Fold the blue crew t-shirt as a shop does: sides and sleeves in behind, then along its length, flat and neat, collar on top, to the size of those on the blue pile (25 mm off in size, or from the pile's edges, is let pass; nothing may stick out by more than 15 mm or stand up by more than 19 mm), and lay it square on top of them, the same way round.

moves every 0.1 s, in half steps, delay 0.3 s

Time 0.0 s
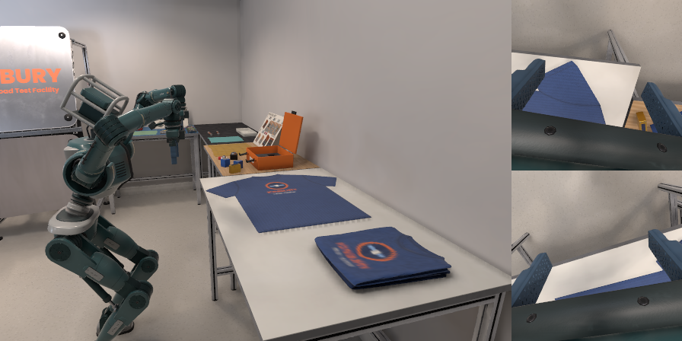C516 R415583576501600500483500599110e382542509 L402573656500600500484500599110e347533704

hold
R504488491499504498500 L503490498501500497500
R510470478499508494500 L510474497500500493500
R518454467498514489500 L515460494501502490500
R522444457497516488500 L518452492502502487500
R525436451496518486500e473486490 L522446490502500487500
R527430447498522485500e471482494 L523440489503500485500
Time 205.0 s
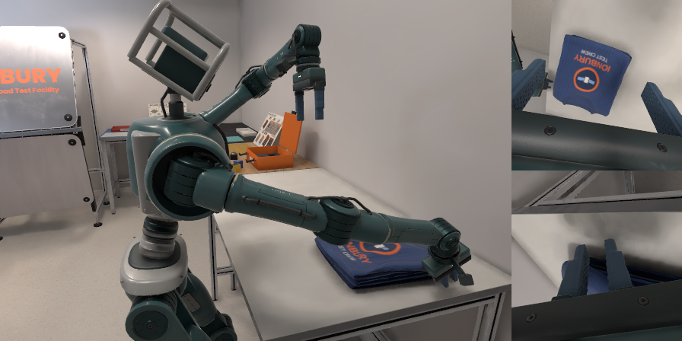C516 R632637443542584534415549481019e539572403 L534529474504599486472515595110e499507541

R497498511
R497498511
R498498508
R497496511
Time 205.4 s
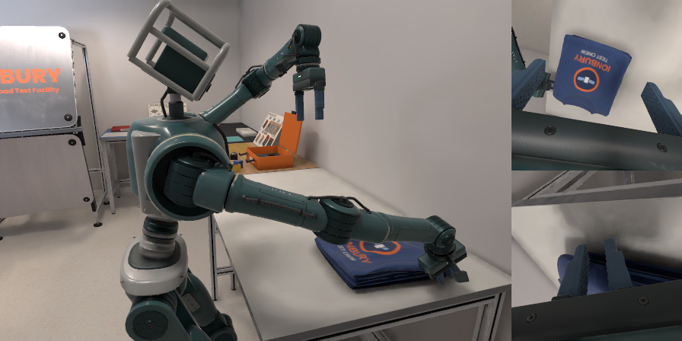C516 R631637446542584534415550481019e539572403 L534529474504599486472515595110e499507541

R499494510
R498494508
R497496506498502501500
R499494505
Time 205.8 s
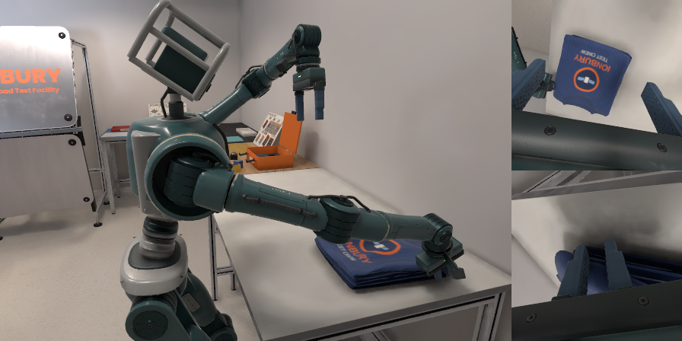C516 R630636448542584534415550481019e539571403 L534529474504599486472515595110e499507541

R500494507
R500492507
R500492504499500498500
hold
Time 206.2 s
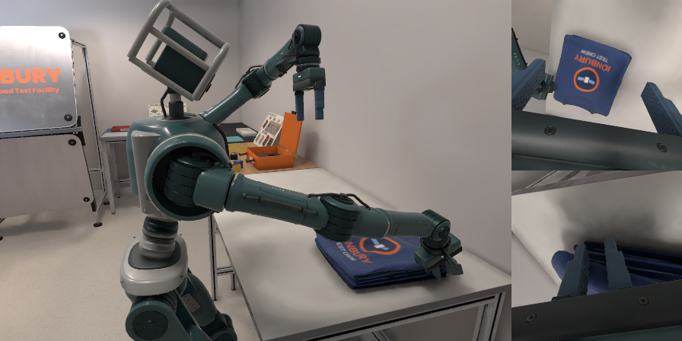C516 R630635449542585533415549481019e539570403 L534529474504599486472515595110e499507541

hold
hold
hold
hold
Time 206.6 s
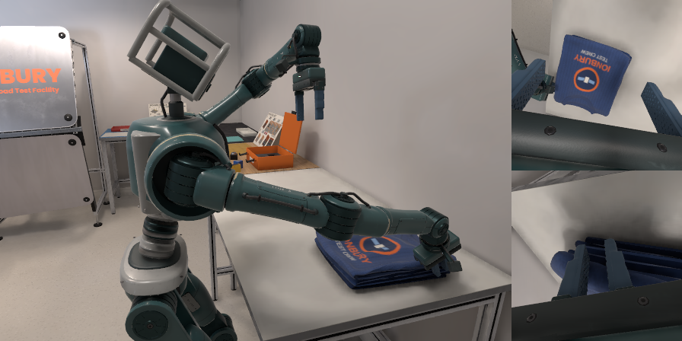C516 R630634450542585532415550481019e540570403 L534529474504599486472515595110e499507541

hold
R501500502
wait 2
R500500500
hold
R501500497
R501500495
R502500492501500502500
R503500489
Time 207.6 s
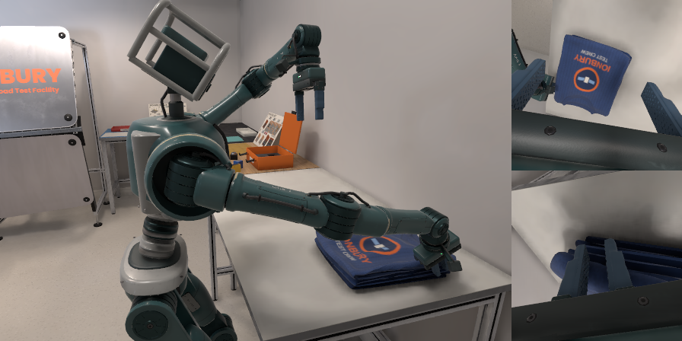C516 R630634450542585532415550481019e540570404 L534529474504599486472515595110e499507541

R504500486503498501500
R504500484
R504500484503500501500
R503498485503500501500
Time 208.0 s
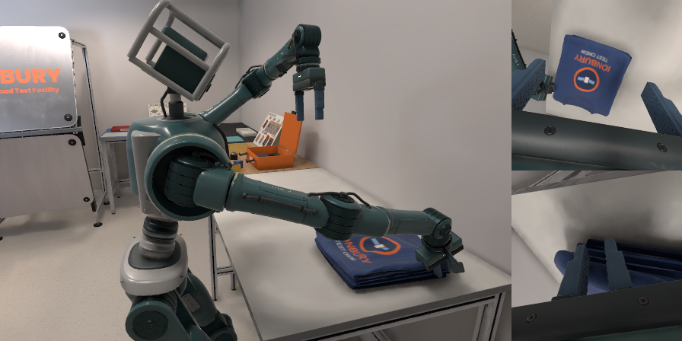C516 R631634449542585533415549481019e539570404 L534529474504599486472515595110e499507541

R503500485503500501500
R504500486
R504500486503500501500
R503500489
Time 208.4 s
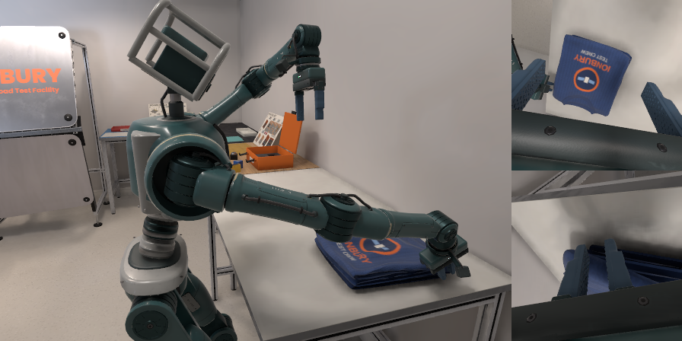C516 R631633445541584535415549481019e539570402 L534529474504599486472515595110e499507541

R502500492
hold
hold
hold
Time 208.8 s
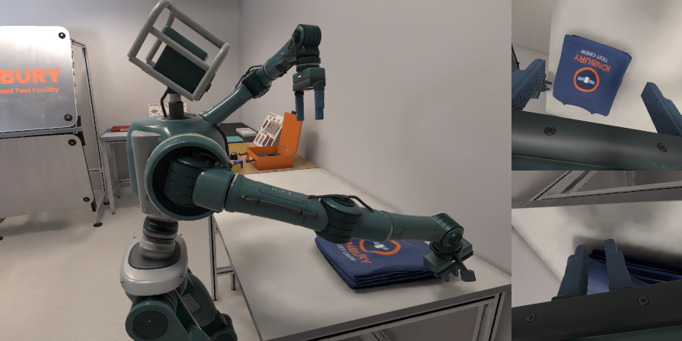C516 R632633443541584536415549482019e539570402 L534529474504599486472515595110e499507541

R500478500500500500521 L503522505499488503460
R497456499497500499500 L503546510499476503460
R495450499496500500500 L505556513499472503460
R490452499 L505554513499472503460
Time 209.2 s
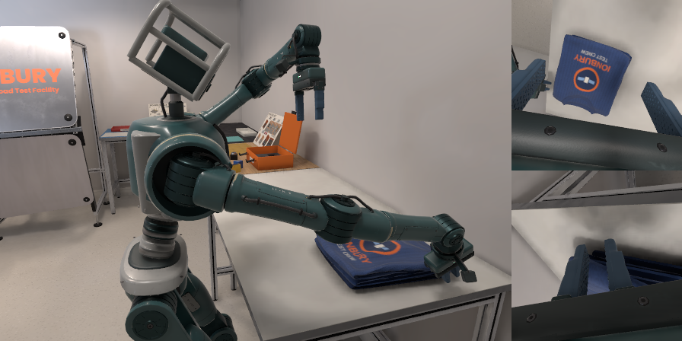C516 R632633442541584536415549482020e539570402 L534530474504599486471515595110e499507541

R489456497498500501500 L505554513499472503460
R486458496497500502500 L505554513499472503460
R486462499497500502500 L507554512498470501500e497514523
R485466497497500502500 L506556510498470501500e498512520
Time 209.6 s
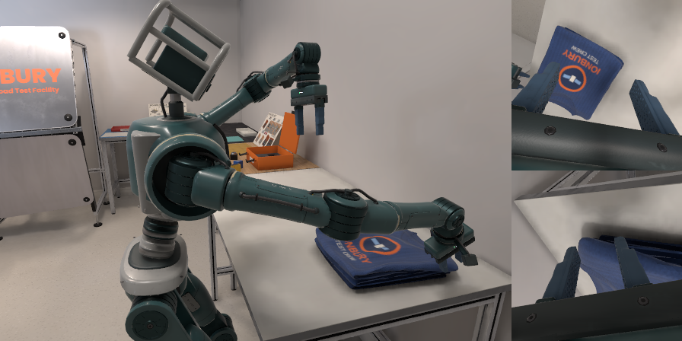C516 R631622442541584534415549481040e540565395 L535542477505599486452515586076e499511546

R484470496498500504500 L508556509499472503500e501516518
R482474497498500504500 L509556511498472504500e502518515
R477480500496500505500e495478480 L510556510497470502500
R470482501496500505500e497478479 L510556510498468501500
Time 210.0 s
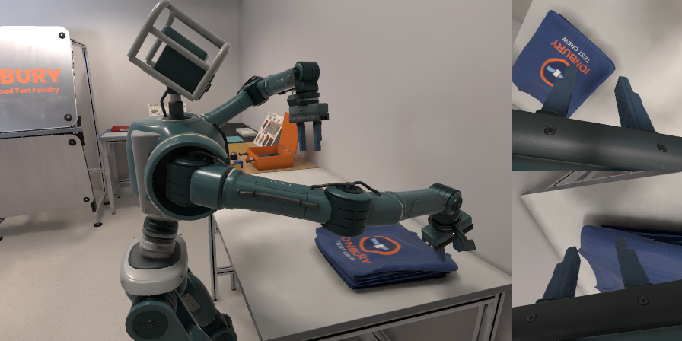C516 R628614441540586532414547480040e540560389 L537554479507599487434515574041e499514551

R461482504496500505500 L510556510499468503500
R451484508497500506500 L513558511499468503500
R444486512496498509500 L513560511498468501500
R438486513494498510500 L513560511498466501500
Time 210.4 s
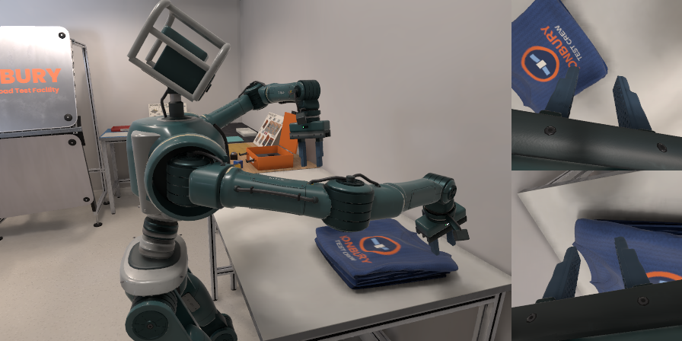C516 R621609441537588529413544479040e538554383 L539568481508599487417514554041e500519555

R434488513494500510500 L513560511498466501500
R432490514494500510500 L513558511500468500500
R431490517494498510500 L513558511500470500500
R431492517496498509500 L514556508498472501500
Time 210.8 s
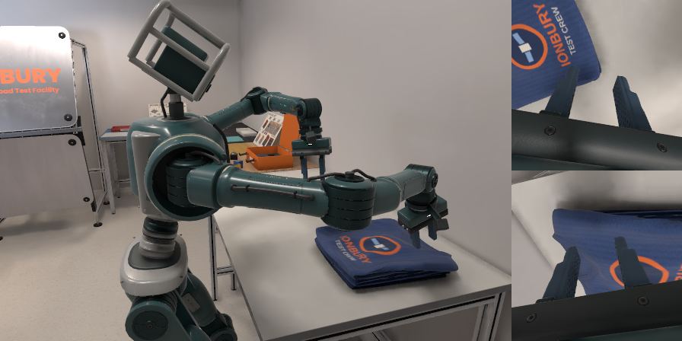C516 R610606444532591527410538477040e537552378 L542579483510599488407513534041e501523556

R435494515496500509500 L514554508498474501500e508514498
R440498512494500510500 L514550508498476501500
R444502512496500509500 L513550506500478500500
R447508512496500509500 L513550506499480498500
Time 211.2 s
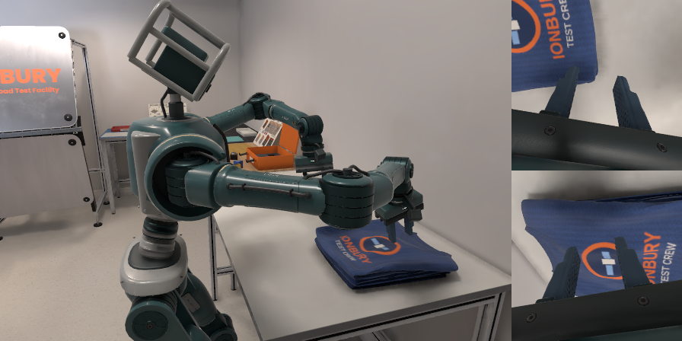C516 R595604447526594524408532476040e535549374 L545592485511599489401513512041e502528556

R449514511496500509500 L513546506497482499500
R450520510496498509500 L511544507498482501500
R449526509496500509500 L510544506498482501500
R451532508496500509500 L512544505499484498500
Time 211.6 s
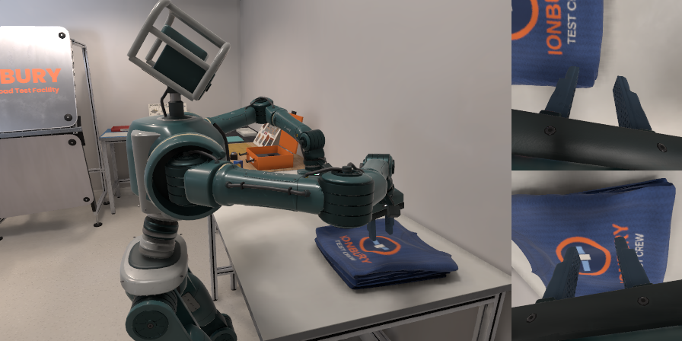C516 R583605449520596520406525475040e535548373 L548602487513599491401513495041e504531556

R452536509496500509500 L512544505499484498500
R453538511498500508500e504506507 L512540505500486500500
R454542508497502506500 L510540506498488501500
R458542508497502506500 L509536504497490499500
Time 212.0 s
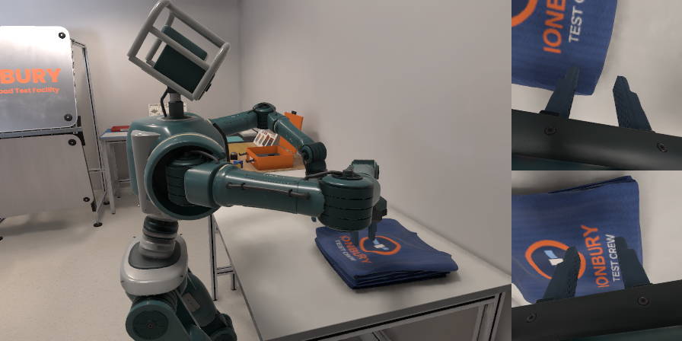C516 R571612452513598517405517475040e535550373 L551613488514599491403512481041e506537555

R472528504 L506522503
R492508502499500503500
hold
R500500500
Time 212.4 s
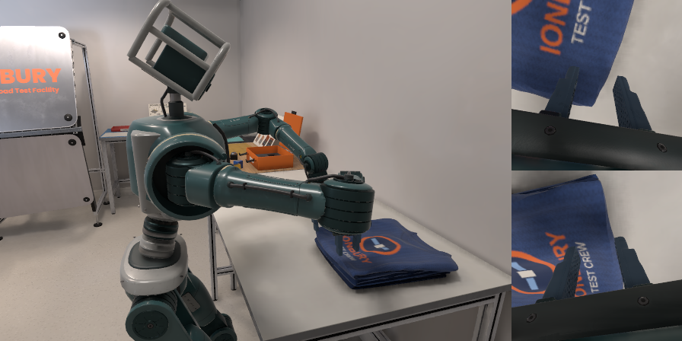C516 R563620453509598515404513475040e535552374 L552620489514599491404512474041e507541554

R500500500500500500504 L500502500500500500504
R500504500 L500504500
R502508499 L500508500
R503512501 L500512500
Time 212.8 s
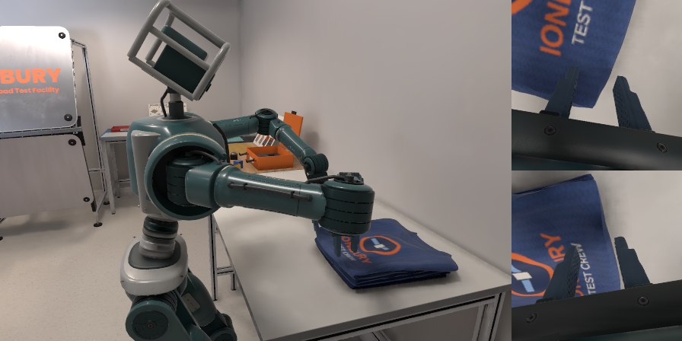C516 R562620453508599515404512475040e535552374 L553620489515599491404512474041e507542554

R503516501 L500516500
R503518501 L500518500
R503518501 L502518499
R503518501 L502520499
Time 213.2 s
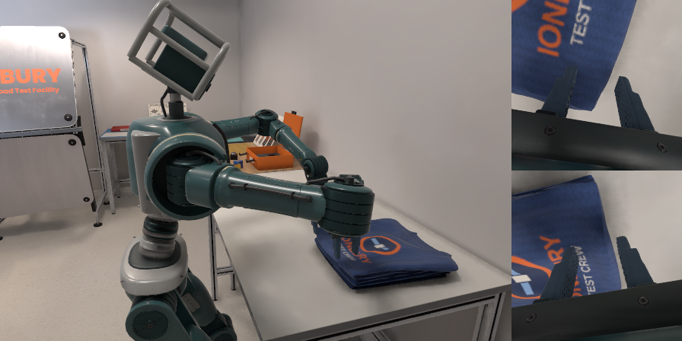C516 R563622453508599515404512475044e535553375 L553622489515599491404512474045e507543554

R503520501 L500520500
R503520501 L500520500e503502494
R503520501 L501518502e503500494
R503518501 L501516502e502508496
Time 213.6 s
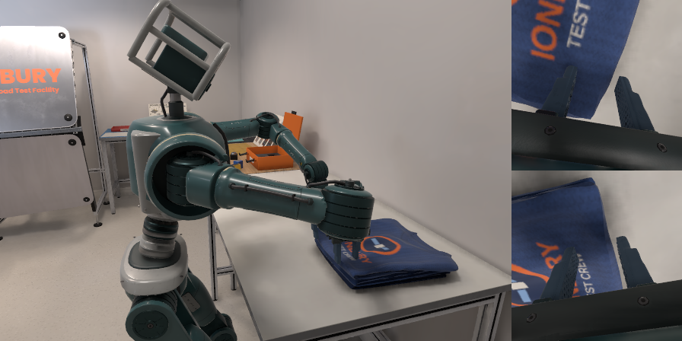C516 R563626453508599515404512475044e536555375 L553627489514599491404512474045e508545553

R501516502 L500516500
R501512502 L500514500
R503510501 L500512500
hold
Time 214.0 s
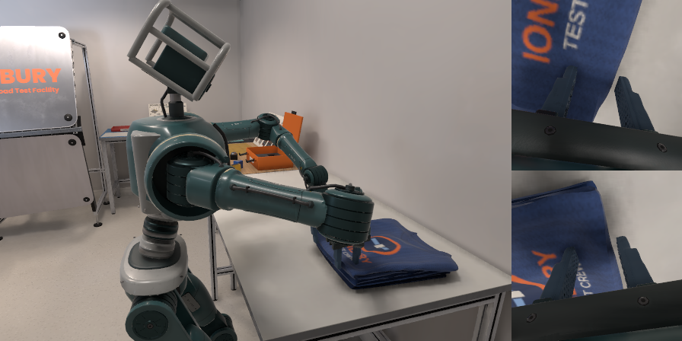C516 R564631454508599515404512475044e536557376 L553631489515599491404512474045e509546552

hold
hold
R502502499500500500497 L500504500500500500497
hold
L500504500501500502497
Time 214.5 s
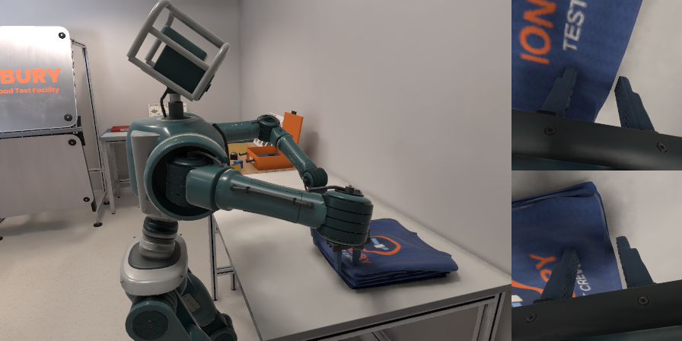C516 R564632454509599515404512475044e536558377 L553632489515598491404512474045e509547552

R500502500500500500497
L497504499499500503497
R500502500498500501497
L497504499500500500497
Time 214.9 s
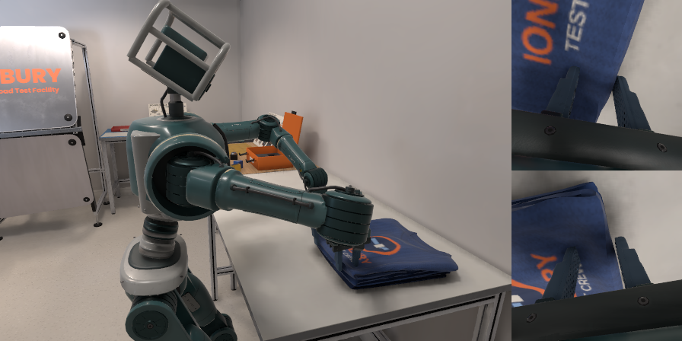C516 R564632454509599515404512475041e536558377 L553632489515598492404513474039e509547552

R498502501501500502497
L497504499499500503497
R497504499500500500497
L497504499499500503497
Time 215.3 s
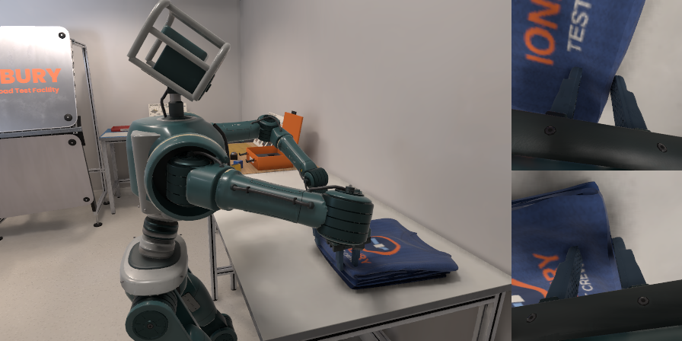C516 R565632454509599514404512475036e536558377 L554632489516598492404513474034e509547552

R497502499499500503497
L495504499501500502497
R498504501498500501497
R498504501500500500500 L496504500498500501497
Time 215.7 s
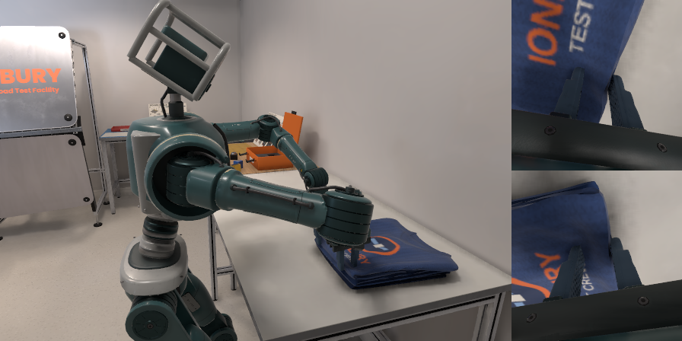C516 R565632454510598515404513475031e536558377 L554632489515598492404513473029e509547552

R497504499501500502497 L497504499
L497506499499500503497
R499504498498500501497 L497506499501500502500
L497506499501500502497
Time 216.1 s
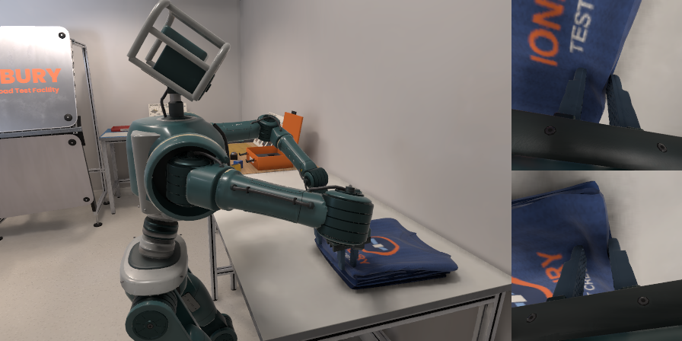C516 R565632454509598515404513475026e536558377 L553632489515598492404513473025e509547552

R498504501499500503497
L497506499499500503497
R497504499500500500497
L497506499500500500497
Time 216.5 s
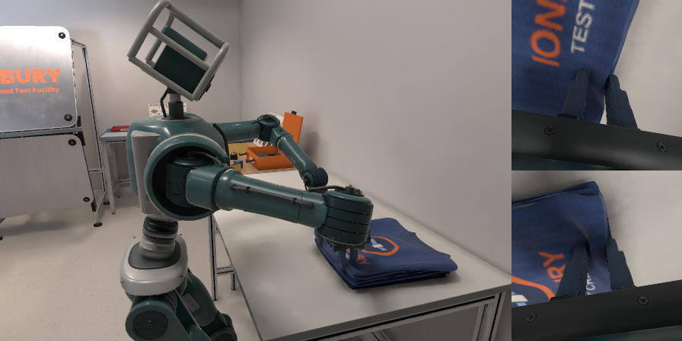C516 R565632454509598515404513475022e536558377 L553632489515598492404513473021e509547552

R499504498501500502497
R500504500499500503500 L498506501501500502497
L498506501499500503500
L498506501499500503497
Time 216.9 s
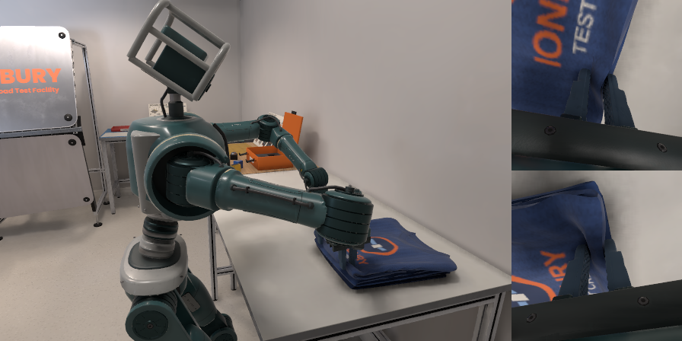C516 R564632454510598515404513475018e536558377 L553632489515598492404513473017e509547552

hold
L500506500500500500497
hold
hold
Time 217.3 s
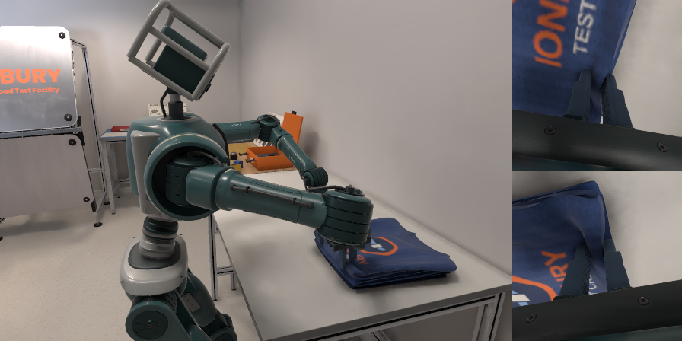C516 R565632454509599515404512475017e536558377 L553632489515599492404512473014e509547552

R500506500500500500497
L501506502
hold
hold
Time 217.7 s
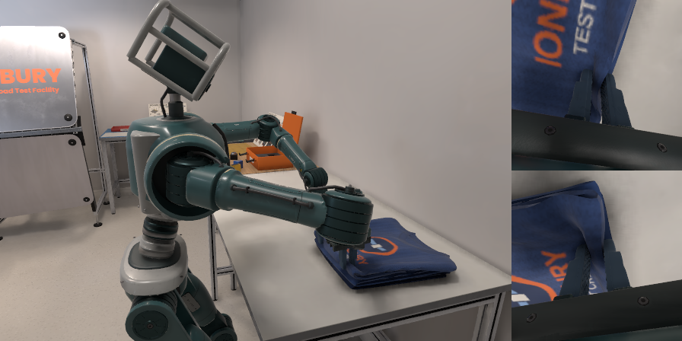C516 R565632454509599515404512475017e536558377 L553632489515598491404513473012e509547552

R500504500
L501506502
hold
R502506499
L503506501501500502497
hold
L501508502
hold
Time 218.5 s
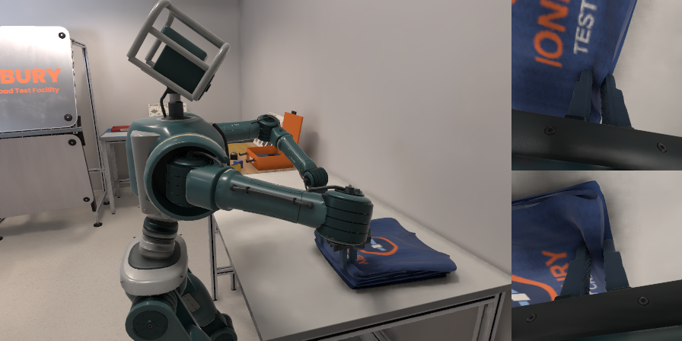C516 R565632454509598515404513475016e536558377 L553632489515598491404512473012e509547552

R503504501 L501508502
hold
hold
hold
R503506501 L501508502
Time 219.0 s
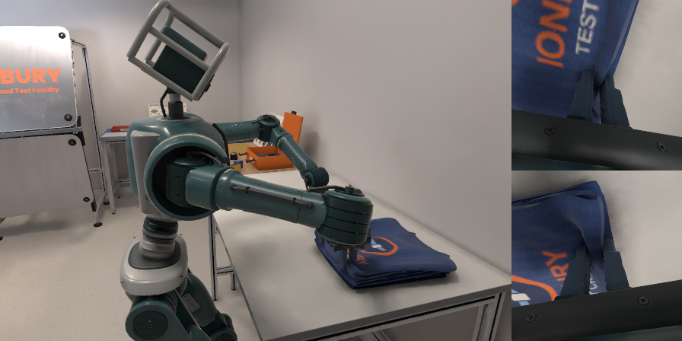C516 R565632454509598515404513475016e536558377 L554632489515599492404512473010e509547551

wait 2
L501508502500500500497
L501508502500500500507
R504506500
L498508501499500503507
L501508502
R503506501501500502497 L501508502501500502500
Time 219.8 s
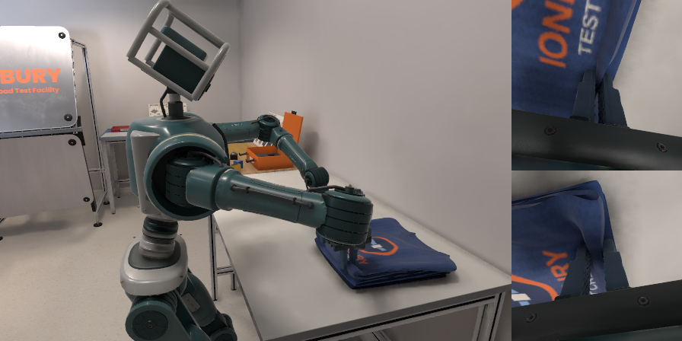C516 R565632454509598515404513475015e536558377 L554631489516598492404513473008e509547552

hold
hold
hold
hold
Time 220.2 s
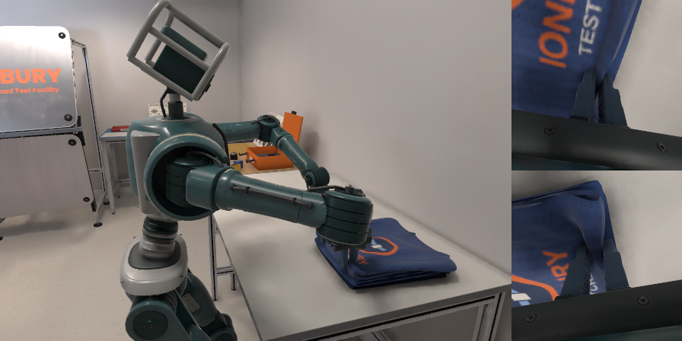C516 R565632454509598515404512475014e536558377 L555631489515598491404512473007e509548552

hold
R502502499500500500493 L498506501501500502490
R502500499500500500493 L498504501
R503502501500500500493
R501504502498500501495
R501504502498500501495
hold
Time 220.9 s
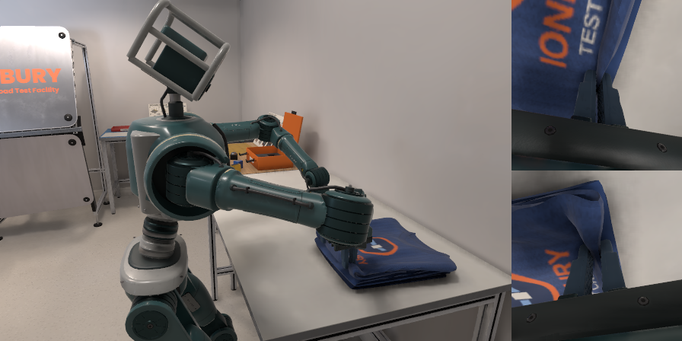C516 R565631454509598515404512475009e536558377 L554631489515599492404512474005e509547551

R500504500
L501504502
R500500500 L501500502
R503496501 L501496502
R504490502 L505490501
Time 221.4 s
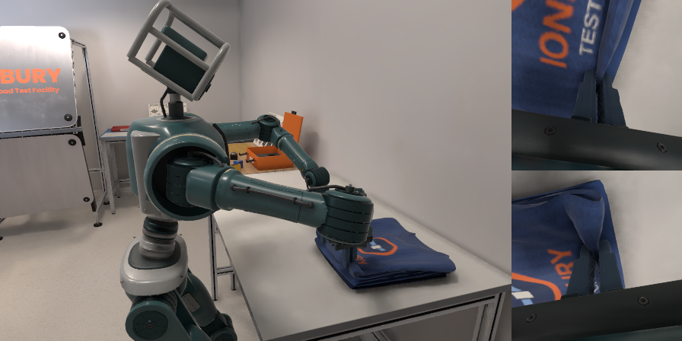C516 R566631454508599515404512475007e536558377 L554631489515599492404512474005e509547551

R504484502 L508482502
R505478501 L511476503
R508474502 L512472505
R508468502 L512468505
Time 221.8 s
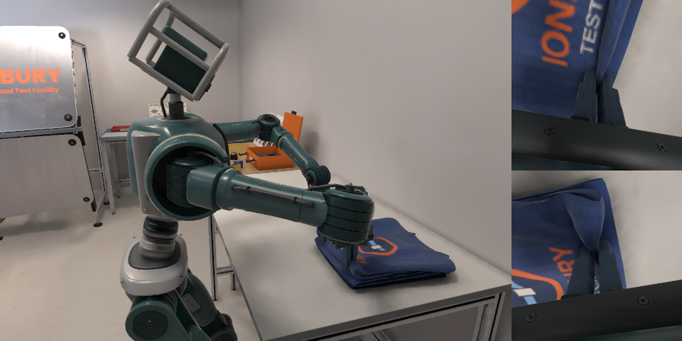C516 R566629454508599514404512475007e536557377 L555629489515599492404512474005e509546552

R508468502 L512468505
R505480501 L508480502
hold
hold
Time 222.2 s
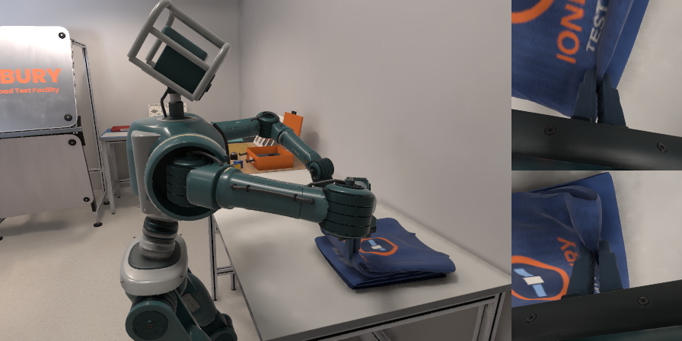C516 R568623455508599515404512475007e537554378 L558623490515599492404512474005e508543552

R500500500
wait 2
R516474504e502482503 L516474504
R531450510501500497500 L530450508499500498500
R537440511 L536438509
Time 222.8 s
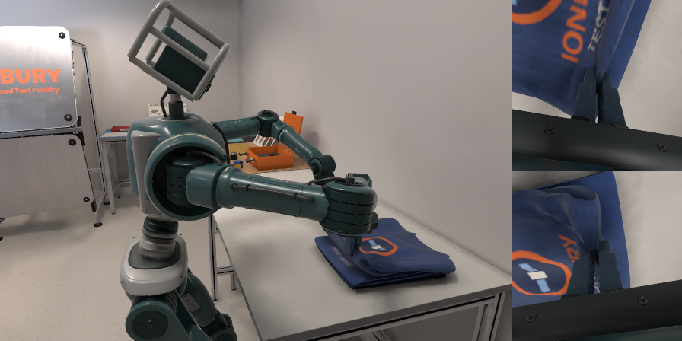C516 R568622455508599515404512475007e537554378 L558622490515599492404512474005e508543552

R536442509 L534442510
R534440510501500497500 L534440510502500499500
R531440510 L531440510
R530440508 L530440508501500497500
